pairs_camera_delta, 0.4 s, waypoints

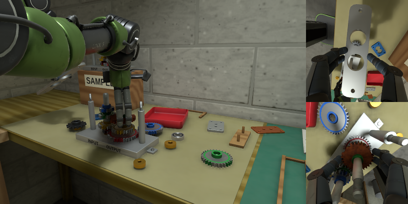R -88 41 621, 2 97 26, 23 25 -94, 72, tips 0 -45 146, 12 44 147, -12 45 147. L -311 -93 733, 4 97 22, 39 -22 89, 47, tips 0 32 145, 12 -30 146, -12 -34 146. Base. Camera 286, -2 -97 -26

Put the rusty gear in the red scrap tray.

R: position x=+0 y=+0 z=+0 grip=-22 thumb thumb_x=+0 thumb_y=+40 thumb_z=-12 index index_x=+0 index_y=-30 index_z=-6 middle middle_x=+0 middle_y=-33 middle_z=-7 | L: position x=+0 y=-1 z=+0 rotation rx=+0.0 ry=+0.1 rz=+0.0 grip=-15 thumb thumb_x=+0 thumb_y=-26 thumb_z=-7 index index_x=+0 index_y=+16 index_z=-5 middle middle_x=+0 middle_y=+27 middle_z=-8 | base forward=+0 left=+0 turn_left=+0.0
